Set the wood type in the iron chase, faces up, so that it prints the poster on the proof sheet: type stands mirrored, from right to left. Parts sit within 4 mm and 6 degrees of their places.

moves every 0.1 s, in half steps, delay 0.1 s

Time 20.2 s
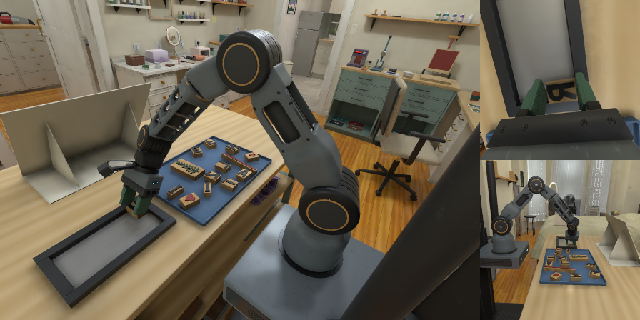C533 R437617361473587459417500556048e507516358

R500500500500500500510
R500500500500500500505
hold
hold
hold
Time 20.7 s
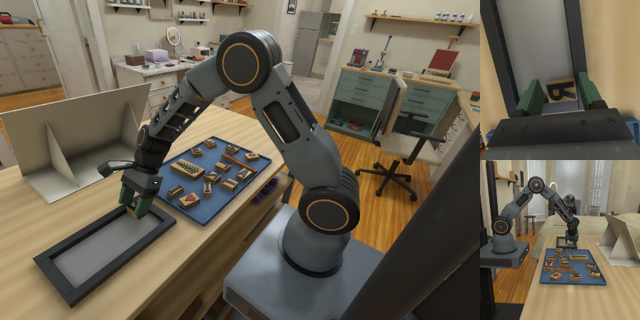C533 R437617361473587459417500556054e507516358

R501490502
R501480502501500502500
R508468507503504505500
R520460512504510507500
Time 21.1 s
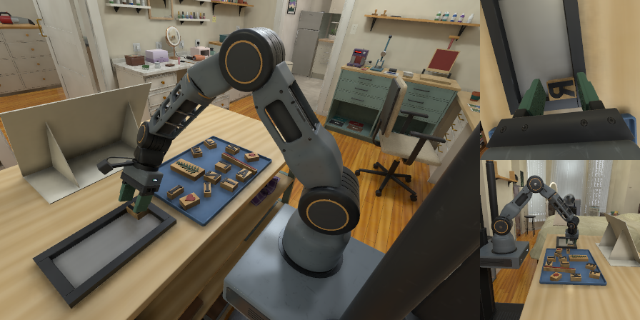C533 R438613362471587460418498557053e510513357

R542456528505520504500
R563462541503532501504
R580472553504542498500
R595484560503550496500
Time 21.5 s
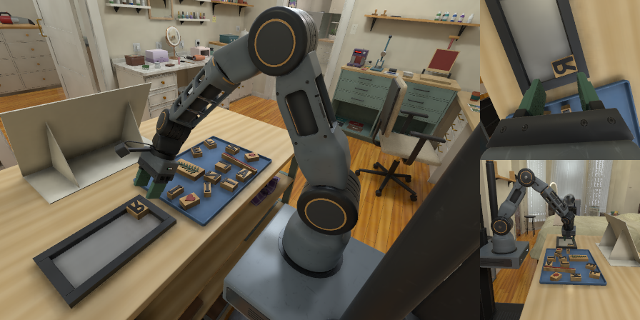C533 R453604372460587472436495577057e525504354

R603494565502554495500
R603504565502556495500
R594514561501552493500
R583518553498546492500
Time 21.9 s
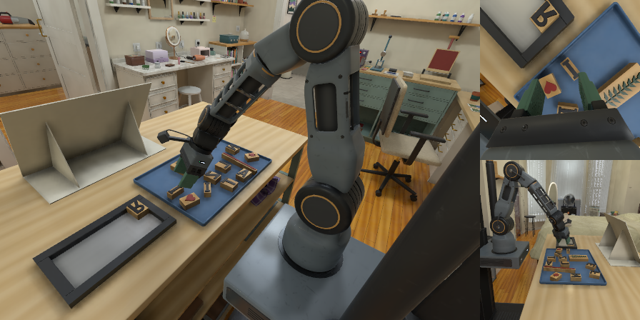C533 R472605384455589488467496594057e539499352

R561522538497534490500
R540524524497524490500
R520520512497512495500
R507516505
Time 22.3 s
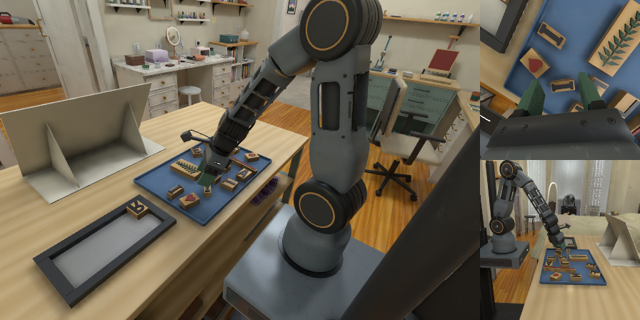C533 R482609389458591494486500599057e540499353

hold
hold
R500500500
hold
R500502500
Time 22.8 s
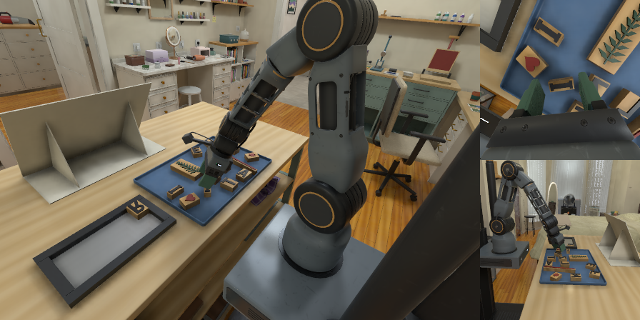C533 R482610390458591494486500599057e540499354

R499508498499500498500
R499516498
R499520498
R501520497
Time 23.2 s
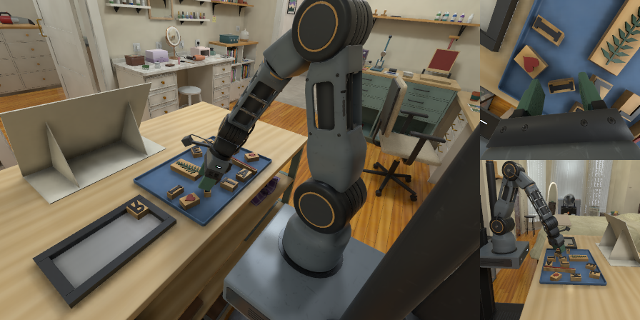C533 R482613389459591493486501599057e538500356

R499518498
R500516500
R500514500
R500510500
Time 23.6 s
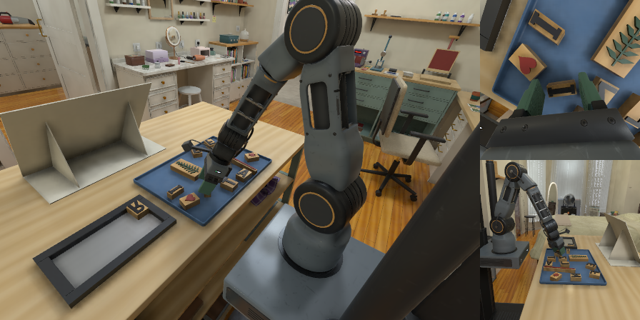C533 R482617389459591493485501599057e535501358

hold
hold
R500500500500500500460
R500500500500500500460
R500500500500500500460
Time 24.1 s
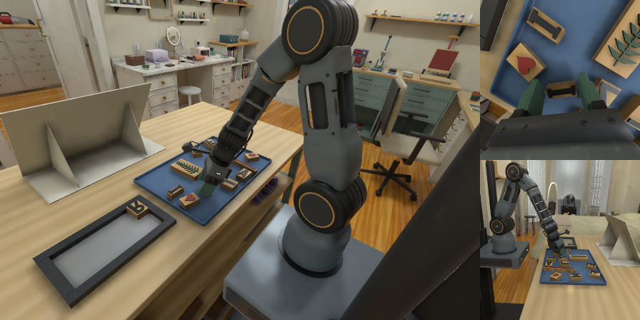C533 R482618389459591493486501599055e535502358

R500500500500500500460
R500500500500500500490
R500500500500500500490
R500500500500500500490
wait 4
R500488500
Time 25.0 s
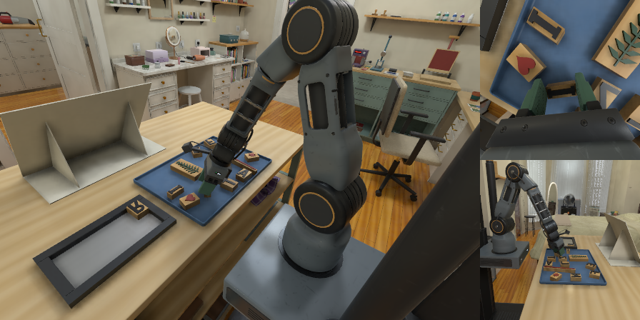C533 R482617389459591493486501599048e535502358

R500476500
R500462500
R494454497501496502500
R480452488507490510500
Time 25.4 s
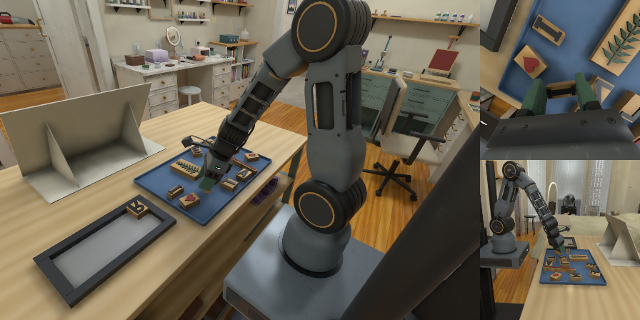C533 R481610389459591494485500599048e540499353

R463458477514482518500
R440466459510468515500
R420476443501458506500
R407488432497452499500
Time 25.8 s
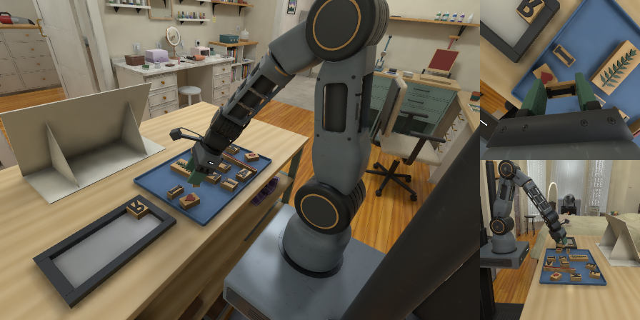C533 R469602381452587489464492593048e540499349

R399498425495448496500
R395506422496448493500
R399514425498450492500
R410518432499456494500
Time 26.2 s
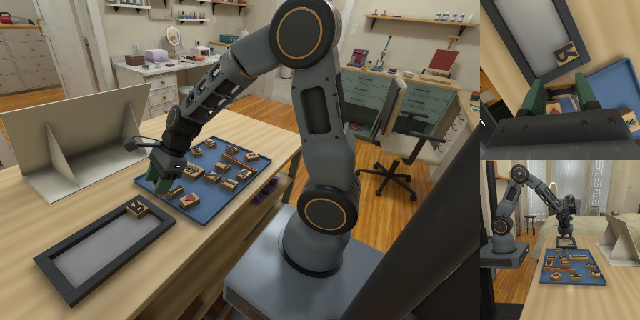C533 R447603364465589472431496572048e523504352

R423522444501464493500
R444524459501474493500
R466524475499484494500
R484520488
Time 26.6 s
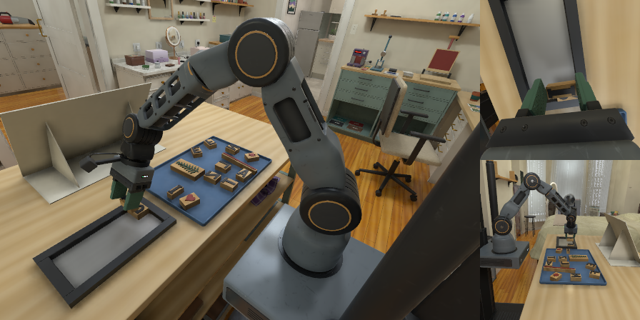C533 R434608355476591465418500557048e510512352

R494514497
R498506501500500500500
R500502500
hold
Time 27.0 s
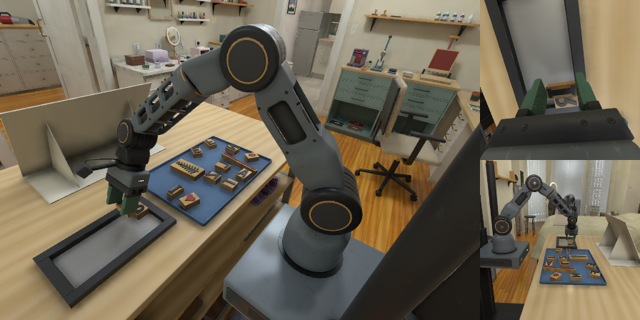C533 R433610355477591465417500556048e509513352

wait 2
R501504502
R500510500502500499500
R500512500
R500512500
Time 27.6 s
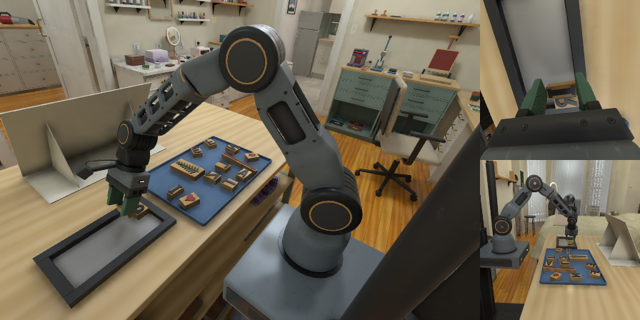C533 R433612355477591466417501556048e508514352

R501510502
R500510500
R500510500
R500510500
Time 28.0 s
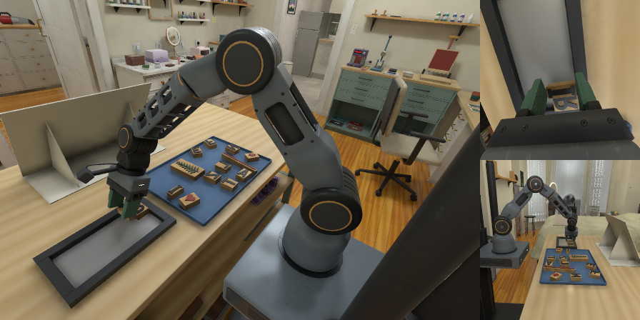C533 R433614355477591466417500556048e507515352

R500512500
R500512500
R500510500
R500510500
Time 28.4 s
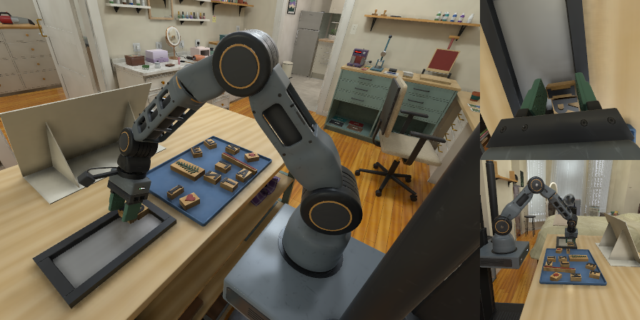C533 R433617355477591466417500556048e506516353

R500506504
R499502507
hold
R501500502
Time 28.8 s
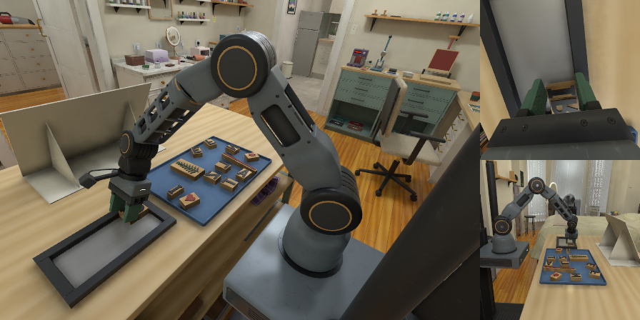C533 R433618356477591466417500556048e505516353

hold
hold
R500500500500500500510
R500500500500500500505
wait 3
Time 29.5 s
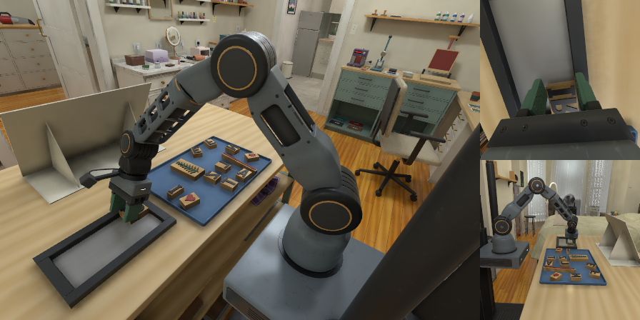C533 R433618356477591466417500556053e505516353

hold
hold
R500494500
R501484502
R506474506504494503500
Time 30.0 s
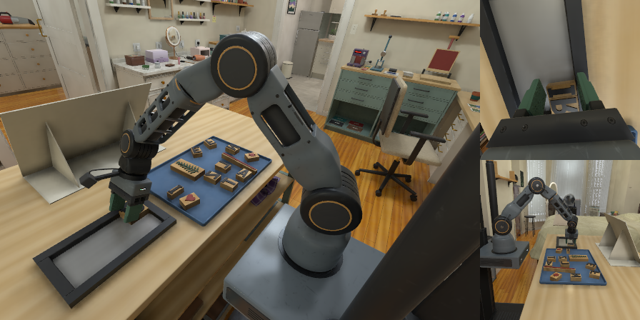C533 R433617356477591466417500556053e506515353

R512466510507488505500
R527462522517472511500
R546460535528452519490
R564464548536434517500
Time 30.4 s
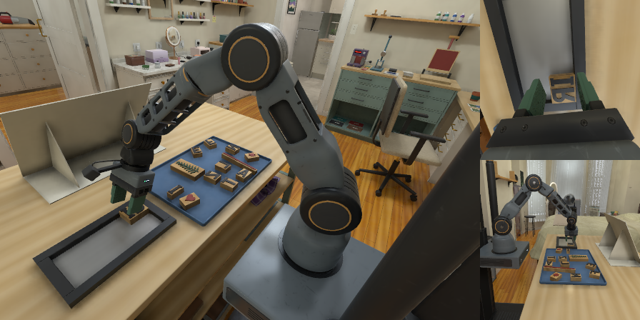C533 R438609359476593471410490541053e514509352

R575470555542420511500
R580478562546412505500
R586484563546410501500
R587492565542410494500
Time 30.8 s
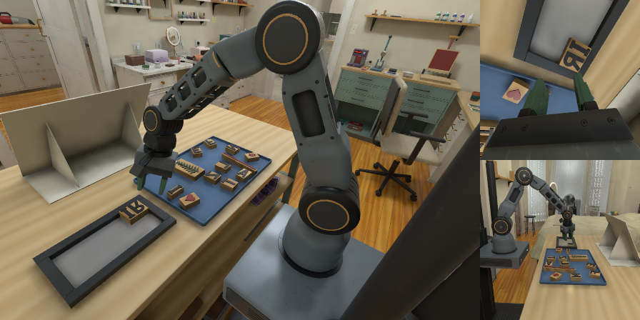C533 R454603371481597488405479477043e527503350

R587496565539410488500
R586500563534410484500
R586500563533410480500
R587500565530410475500
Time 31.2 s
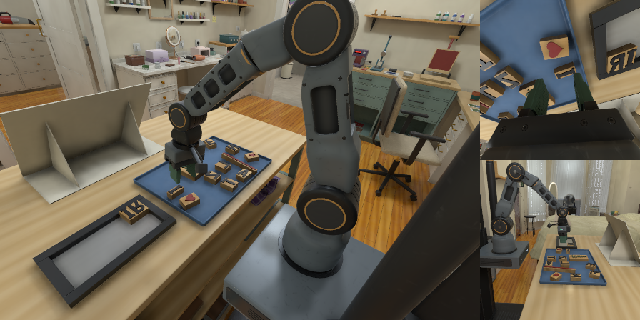C533 R473602385492599506441500419043e536499349

R586500563527412470500
R586502563522412465500
R587504562519414463500
R588508564514416458500
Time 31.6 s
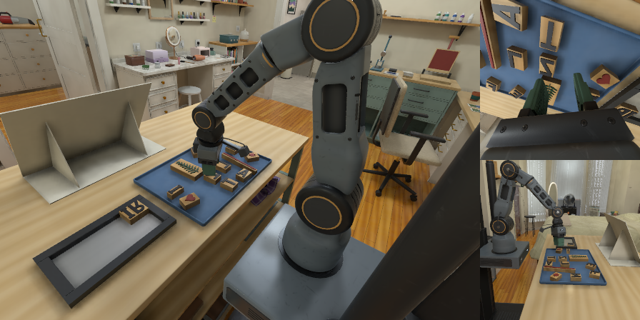C533 R495603400505597524515523404043e542498348

R587510562510418454500
R580516557502426453500
R570520547496438454500
R553522535494452463500
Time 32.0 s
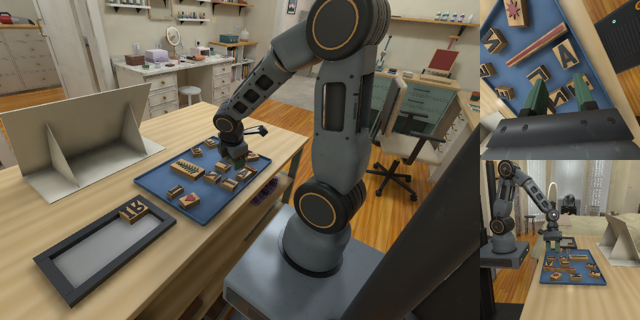C533 R510605411519593532565513425043e542499352

R533522523494468476500
R517520511496484488500
R507516505
R501508502
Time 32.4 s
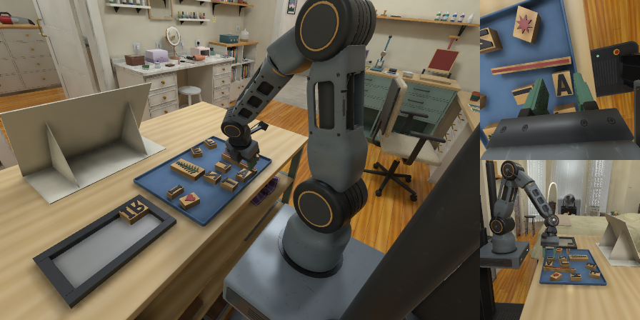C533 R517610415526591533580499440043e539500356

hold
hold
R499508498500498500500
R499516498
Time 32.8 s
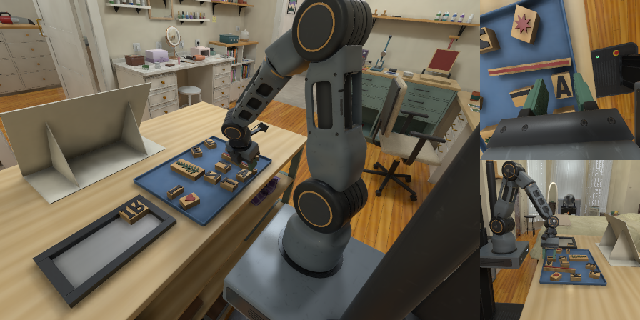C533 R517610415526591533580499440043e539500357

R499520498
R500520500
R500518500502500499500
R500516500
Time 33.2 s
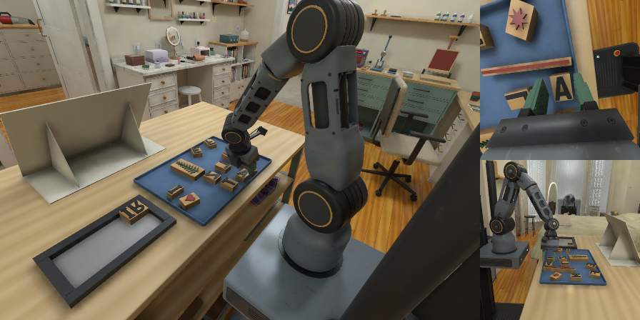C533 R517615415526591533580499440043e536502360

R500512500
R500510500
hold
hold
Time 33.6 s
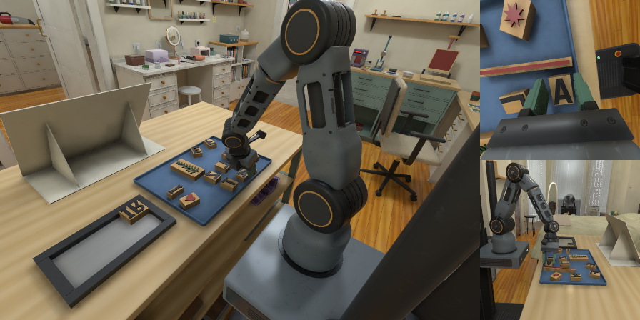C533 R517617415526590534580499440043e535503361

hold
R500500500500500500460
R500500500500500500460
R500500500500500500460
hold
R500500500500500500460
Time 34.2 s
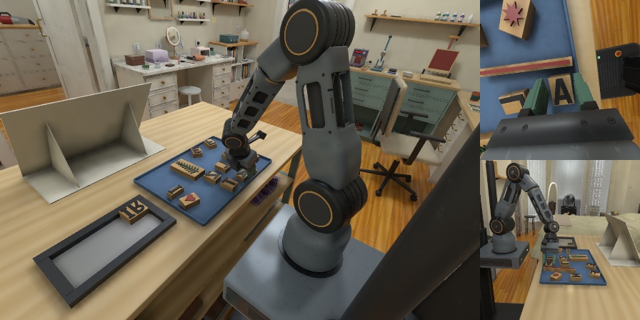C533 R516617415526590534580499440036e535503361

hold
hold
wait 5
R500492500
R500482500
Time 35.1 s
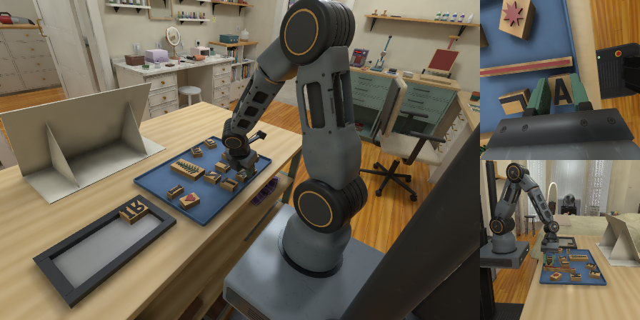C533 R516617415526590534580499440034e535502361

R500468500
R496462497501500502500
R486458491506506508500
R472458481513512516500
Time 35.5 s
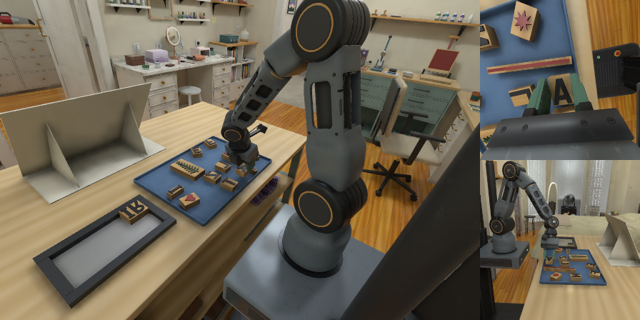C533 R514608413523590537578505438034e540500355

R446462463513520520500
R425468445509528520500
R406476430503538519500
R398486418497546515500
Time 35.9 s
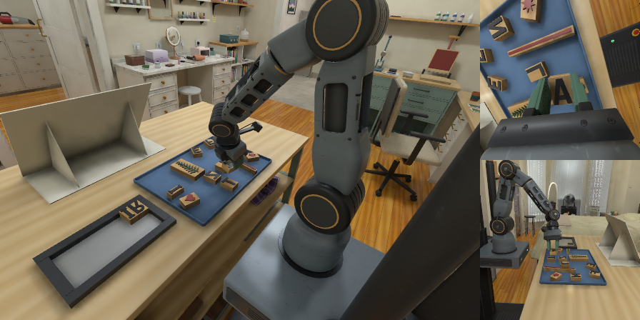C533 R500602403519590539563519425034e541498348

R392494412491552514500
R390498411488556511500
R389502410487560509500
R390504409487562505500
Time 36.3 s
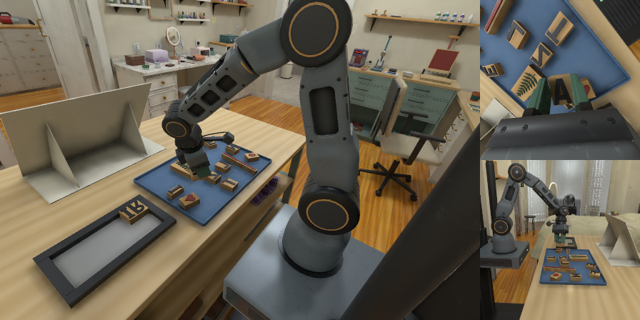C533 R476600384524594524525517405034e527502348

R390504409486562503500
R389508407484562500500
R390512409482564496500
R391516411483562493500
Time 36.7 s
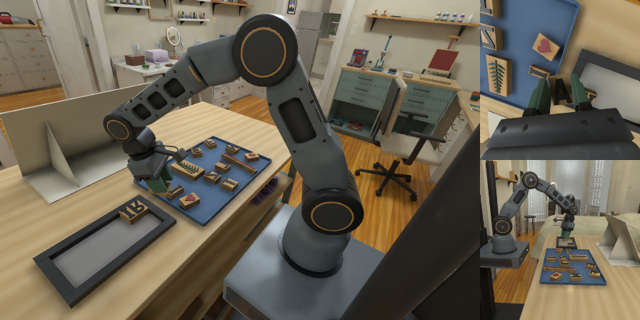C533 R452602364531595501479507402034e509512348

R402522418484554491500
R417526429483546489500
R441528450486534491500
R463528470492520493500
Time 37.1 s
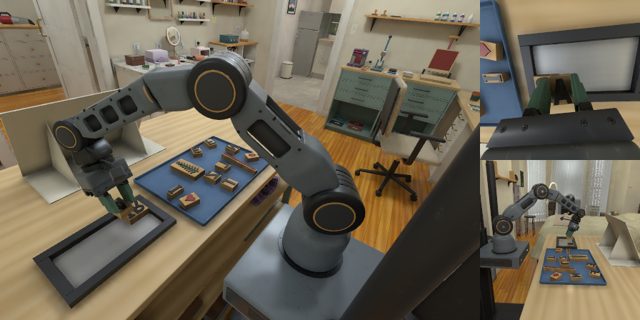C533 R434606349535592480448501415034e494527347

R482522487495510496500
R494516497
R498508501
R500504500
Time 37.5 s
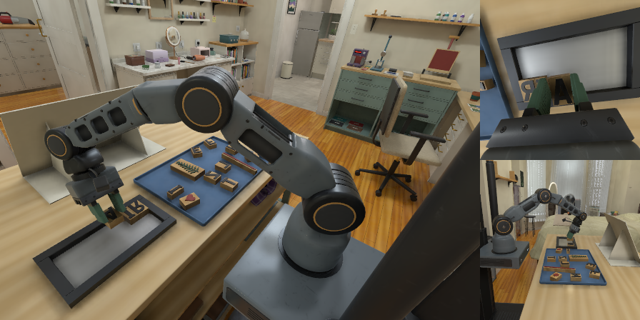C533 R432610347535590476444500417034e491531347

hold
hold
hold
R501504502502500499500
R501510502
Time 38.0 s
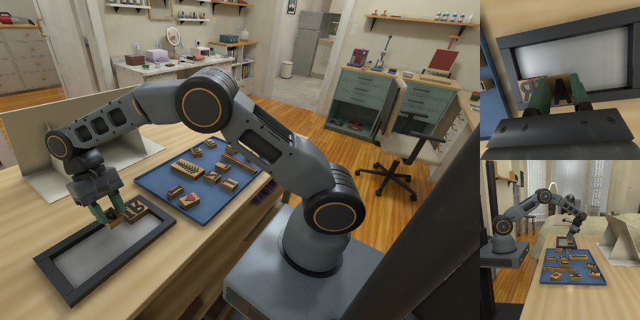C533 R432610348536590477444501417034e490531347

R500512500
R500510500
R500510500
R500510500
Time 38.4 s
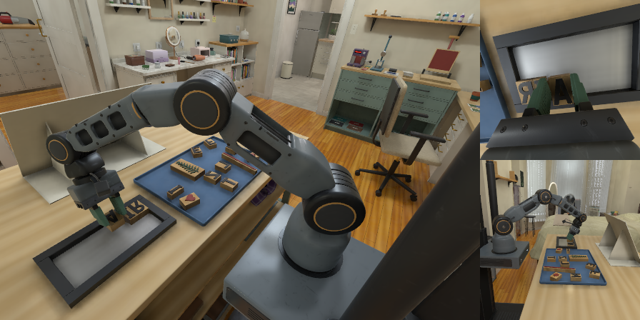C533 R432613348536590477444501417034e490532347

R500510500
R500510500
R500512500
R500512500
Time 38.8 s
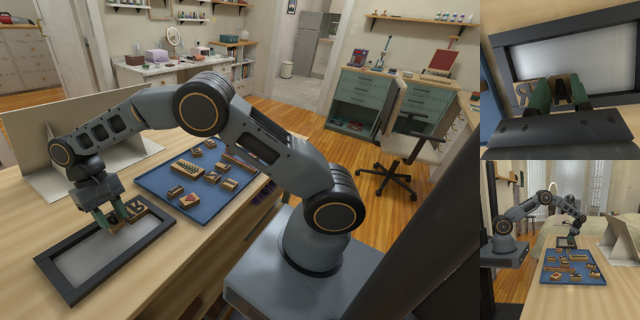C533 R432616347536590477444501417034e489533347

R501510502
R501510502
R498506501
R496502502
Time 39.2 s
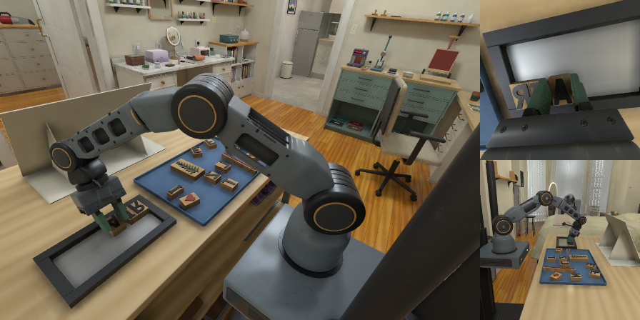C533 R431618348536590477444501417034e488534347

hold
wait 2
R500500500500500500510
R500500500500500500505
hold
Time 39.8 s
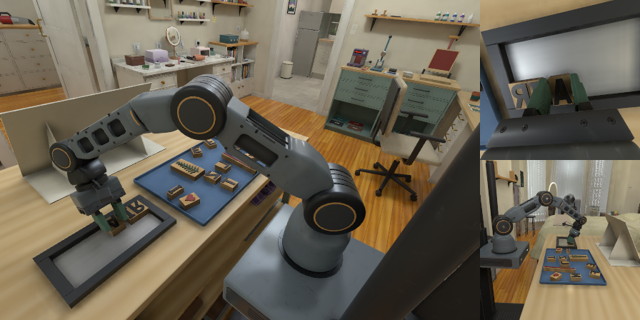C533 R431618348536590477444501417041e488535347

hold
R501496502
R501488502
R501480506
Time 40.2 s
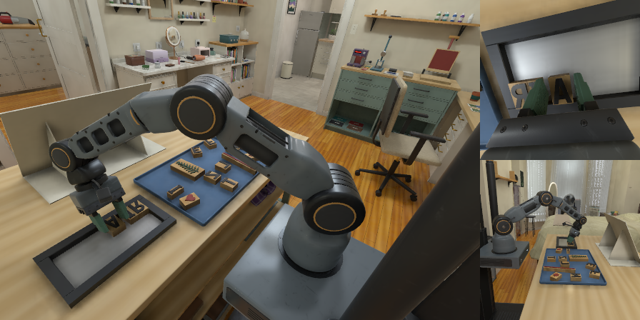C533 R431617348536590477444501417044e489534347

R505470513501496502500
R511464530501492506500
R520460555502486512500
R529462580503478514518
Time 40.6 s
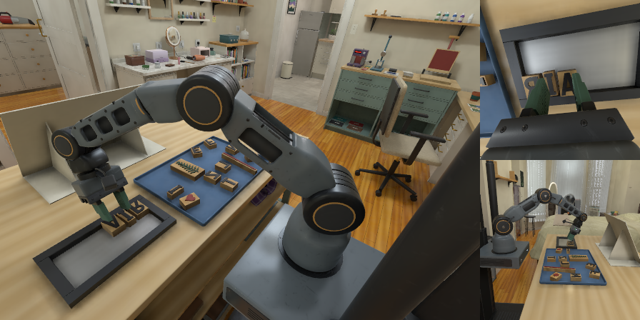C533 R434609355532592480449499414039e493528350

R540466601502472512500
R546472616503468510500
R550480623505466509500
R550488623506464506500
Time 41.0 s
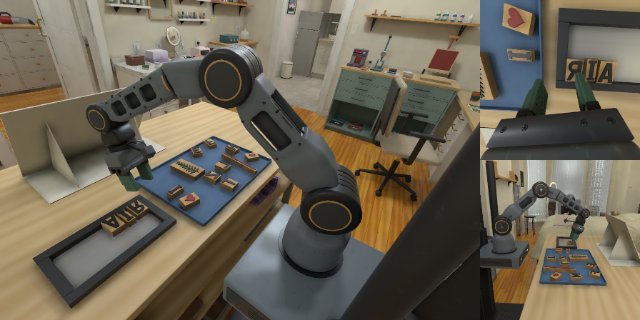C533 R444603379528595488471497404056e502520357

R550492623505464504500
R549496626505464502500
R549500626506464499500
R550502623506464499500
